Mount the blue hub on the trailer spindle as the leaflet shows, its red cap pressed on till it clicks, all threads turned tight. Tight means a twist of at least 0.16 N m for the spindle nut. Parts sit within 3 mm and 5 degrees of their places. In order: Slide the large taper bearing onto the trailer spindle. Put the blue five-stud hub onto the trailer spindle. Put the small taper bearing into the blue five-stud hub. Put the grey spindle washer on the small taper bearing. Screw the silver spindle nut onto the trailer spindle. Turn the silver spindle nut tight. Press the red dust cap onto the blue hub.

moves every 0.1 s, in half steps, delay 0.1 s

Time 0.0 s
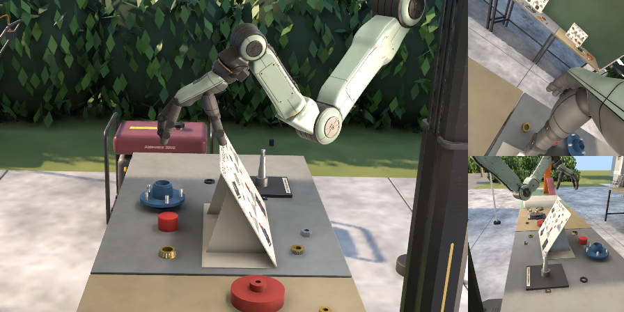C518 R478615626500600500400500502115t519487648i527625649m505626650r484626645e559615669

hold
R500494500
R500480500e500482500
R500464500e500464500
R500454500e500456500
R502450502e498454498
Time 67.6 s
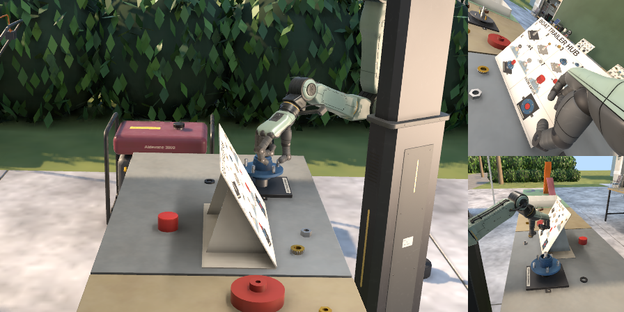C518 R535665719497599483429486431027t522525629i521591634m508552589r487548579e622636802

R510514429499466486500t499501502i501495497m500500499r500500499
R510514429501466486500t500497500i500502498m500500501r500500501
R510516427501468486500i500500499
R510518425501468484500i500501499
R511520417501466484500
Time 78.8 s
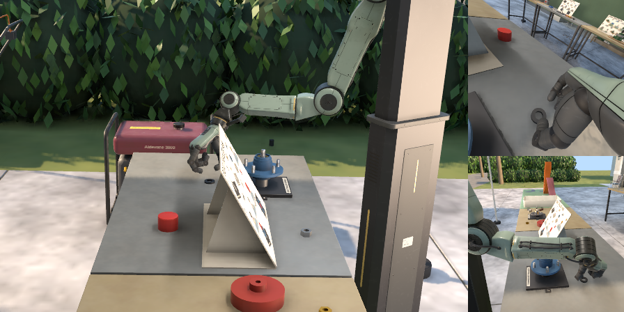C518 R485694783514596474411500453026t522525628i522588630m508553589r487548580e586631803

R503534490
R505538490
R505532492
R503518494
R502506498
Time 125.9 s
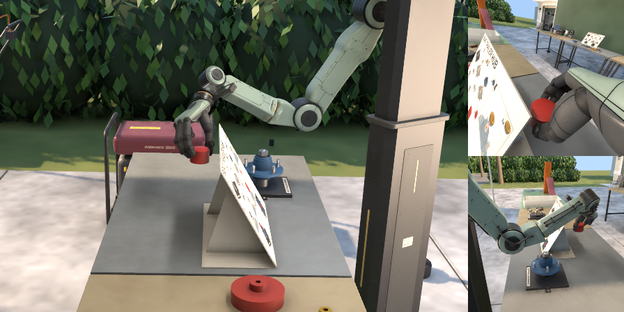C518 R482654728520588458425487436051t520520649i531591650m508589650r487552568e568644789

R567488578500506498500
R567490576500506496500
R569494576502506496500
R571496576502506498500
R573498572500506498500
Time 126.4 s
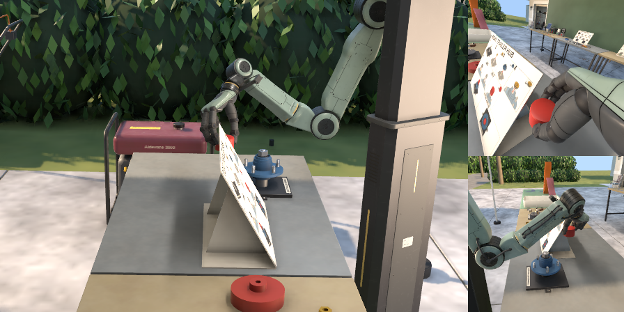C518 R501651749517588457420487442051t520520649i531591650m508589650r487552568e586652797

R576502570500504498500
R578508567502504498500
R578512563502504498500
R575516558500504498500
R569520550500504498500t502532493
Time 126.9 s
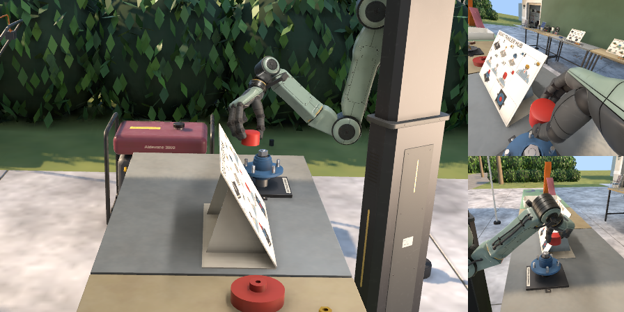C518 R522653767515588455416487447051t520520649i531591650m508589650r487552568e608656800

R549522534
R526522520502502498500
R509516507
hold
hold
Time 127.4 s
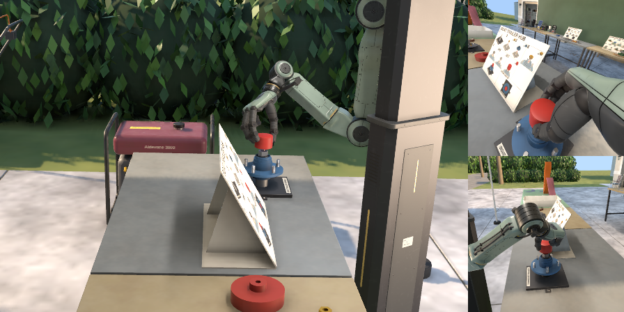C518 R530657771514588455415488448051t520520649i531591650m508589650r487552568e616657798

hold
R500514502502500498500
R500528504
R500530502
R500528500
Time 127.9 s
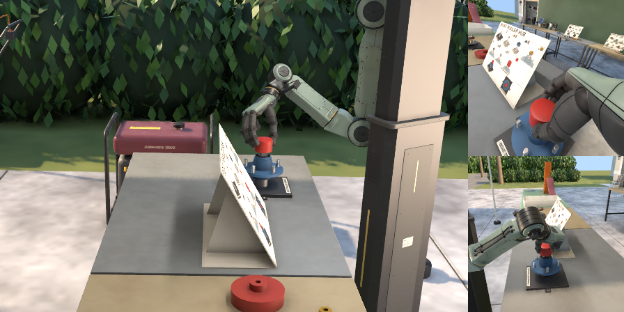C518 R530662772515589456415489448051t520520649i531591650m508589650r487552568e618657798

R500522500
R500516500
R500514500
R500514500
R500514500
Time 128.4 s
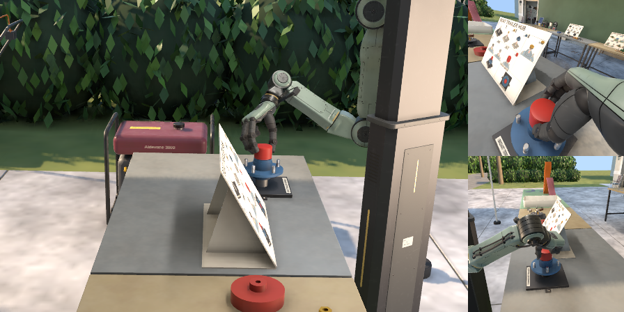C518 R530667772515589456415489448051t520520649i531591650m508589650r487552568e620656797

R500516500
R500516500
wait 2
R500508500
R500502500
R500496500
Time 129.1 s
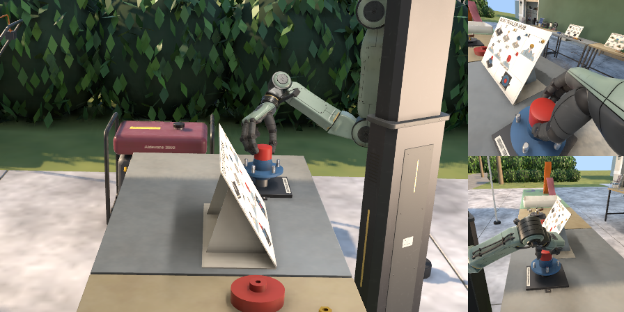C518 R529667772515589456415489448051t521520649i531591650m508589650r487552568e620657797

R500492500t500532492m500486496
hold
hold
R500492502t501525495i499488498m500489497
Rt501508499i500496499m500496499
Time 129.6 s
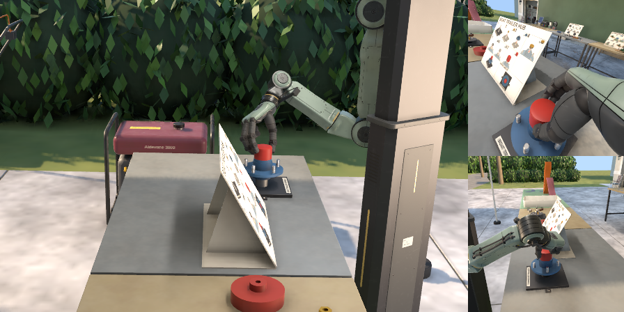C518 R530667772515589456415489448051t519520649i531591650m508590650r487552568e620657797

R500492502t501500500i500501500m500500499
R500488502i500499500m500499500
R500472502t501501500i500499500m500499500
R500454502t500501500i499500500m500499500
R493432509500508500500t500498500i500503500m500502500
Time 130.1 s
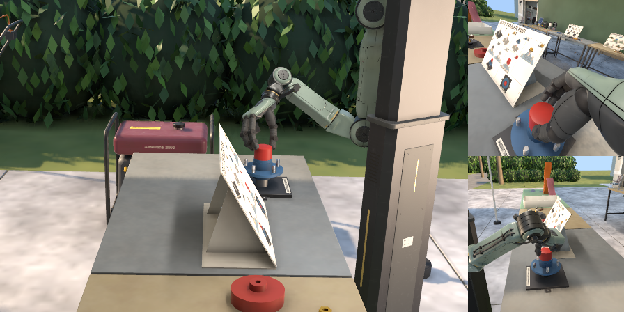C518 R530660772515589456415489448053t519518649i531591650m508590650r487552568e617657798

R485416517500516498500t500495500i500506500m500507500r500499503
R478420526500524498500t500493500i500509500m500510500r500498506
R473434531500528500500t500492500i500510500m500511500r500499506
R476452526500524500500t500491500i500510500m500510500r500499506
R483468518500516500500t500492500i500508500m500508500r500499505
